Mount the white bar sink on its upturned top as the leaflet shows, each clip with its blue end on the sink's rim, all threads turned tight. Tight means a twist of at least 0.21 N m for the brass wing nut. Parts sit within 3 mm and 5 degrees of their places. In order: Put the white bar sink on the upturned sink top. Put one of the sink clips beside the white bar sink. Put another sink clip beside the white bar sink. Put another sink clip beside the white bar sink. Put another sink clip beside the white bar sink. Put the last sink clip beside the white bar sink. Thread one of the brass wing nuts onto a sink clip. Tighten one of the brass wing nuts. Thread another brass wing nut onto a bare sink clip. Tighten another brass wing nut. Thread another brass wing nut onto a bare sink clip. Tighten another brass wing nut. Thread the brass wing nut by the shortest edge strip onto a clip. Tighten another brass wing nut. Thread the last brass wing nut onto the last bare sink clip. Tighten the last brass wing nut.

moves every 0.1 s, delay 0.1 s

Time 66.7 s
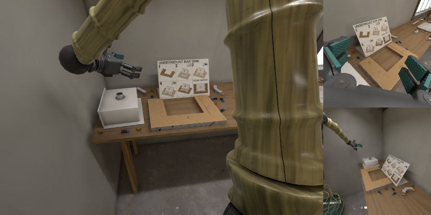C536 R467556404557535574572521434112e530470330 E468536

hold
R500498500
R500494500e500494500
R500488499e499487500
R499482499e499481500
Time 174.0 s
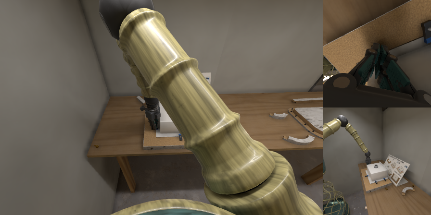C541 R488674405501600500564499577007e482513343 E481541

hold
R501494498e506493500
R502485497e512485498
R502484498500486500500e519483501
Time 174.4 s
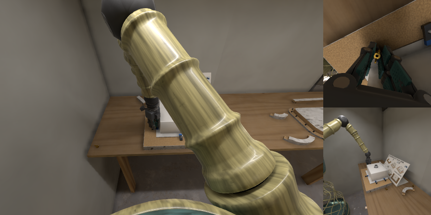C541 R488674404500600500564500577017e483513343 E481541

R501492499500463500500e528487509
R500499500500447500500e533491515
R500501500500442500500
R500500500500444500500
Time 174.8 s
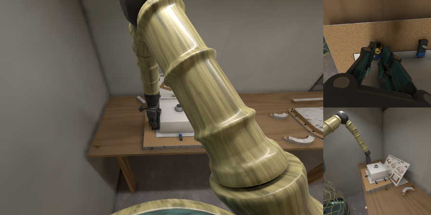C541 R488670404500600501521499598017e494507346 E481541

R499499500500450500500
R499499500500453500500
R500500500500450499500
R500500499500445499500
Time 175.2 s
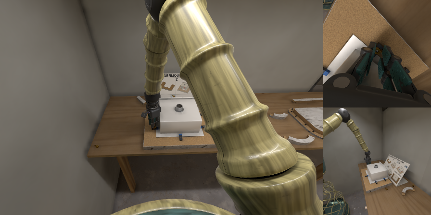C541 R488670404500600501445499584017e507506351 E481541

R500500499500442500500
R501500500500441500500
R501500500500442500500
R499500500500442500500
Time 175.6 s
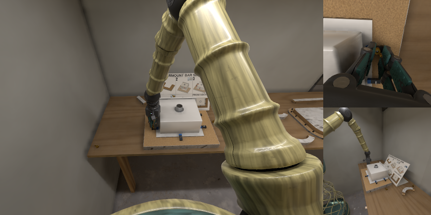C541 R488670404500600501401500512017e519506356 E481541

R499500500500441500500e540510515
R500500500500441500500
R500500500500442500500
R500500500500442499500
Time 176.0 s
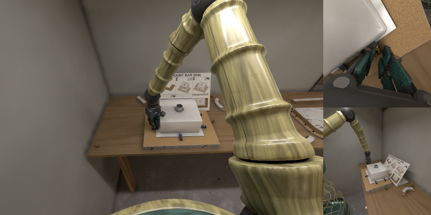C541 R488670404499600500429500430017e536510362 E481541

R499500499500442499500e539518513
R499499499500442500500
R501500500500442500500
R501500500500443500500
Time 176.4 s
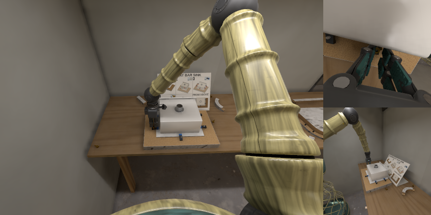C541 R488670404500600500510500400017e553517367 E481541

R499500500500445500500
R499500499500446500500e526520507
R499500499500447500500
R500501500500447500500
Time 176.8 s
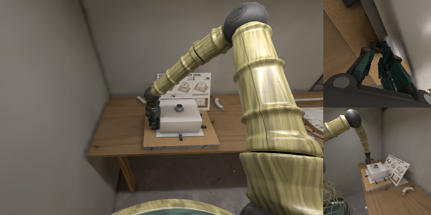C541 R488670404500600500581500442017e565525371 E481541

R500500500500446500500e519516504
R500500499500446499500
R500500499500447500500e516515503
R499500499500447500500e523526505
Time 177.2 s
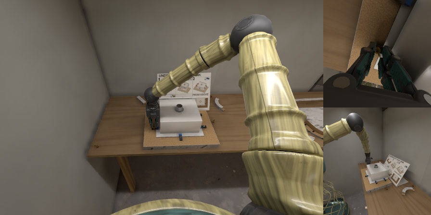C541 R488670404501600500598499519017e572532372 E481541

R500501500500450500500e534541506
R500507501500469500500e524538506
R501512500e508521504
R499509499500499500500
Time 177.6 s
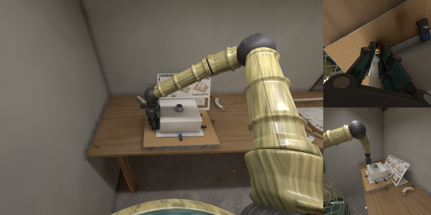C541 R488671404500600500565500576017e582546374 E481541

hold
hold
R501500500500500500500
R500500500
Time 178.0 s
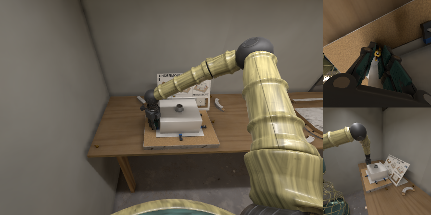C541 R488674404500600500564499577017e583548375 E481541

R499500499500500500483
R499499499
hold
hold
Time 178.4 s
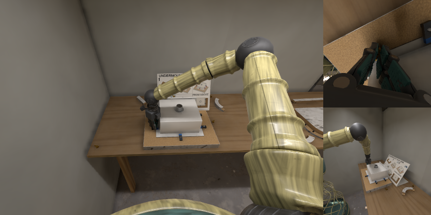C541 R488674404501600500564499577003e583548375 E481541

R499499499500504500500e496496500
R499500499500523500500e477471497
R499500500500543500500e468461495
R499500500500552499500
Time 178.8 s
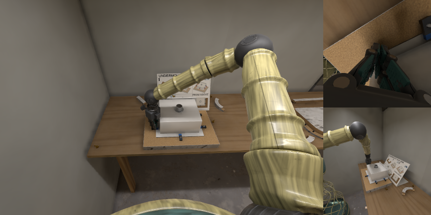C541 R488674404500600500575500567003e578543374 E481541

R500500500500553500500
R500500500500553500500e485485497
R500500500500554500500
R500500500500554500500
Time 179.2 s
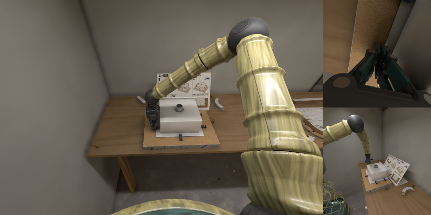C541 R488674404500600500600500493003e569533373 E481541

R500500500500553499500e480484496
R500500500500554499500
R500500500500555500500
R500500500500556500500e473482493
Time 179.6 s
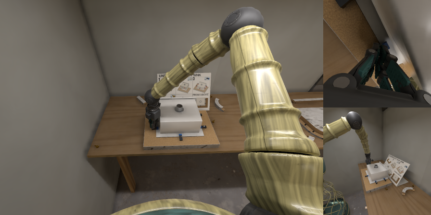C541 R488674404500600500563500422003e561526371 E481541

R501500499500557500500
R501500499500558500500
R501500499499559500500
R501500499499559500500e464485488
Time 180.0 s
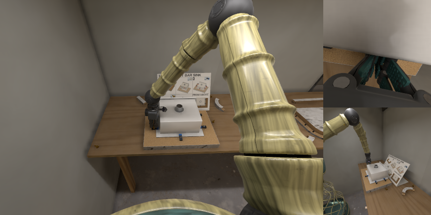C541 R488674404499600500482500402003e547518368 E481541

R501500499500559499500e462486487
R501500499500559499500
R500500499500559499500
R500500498499559499500
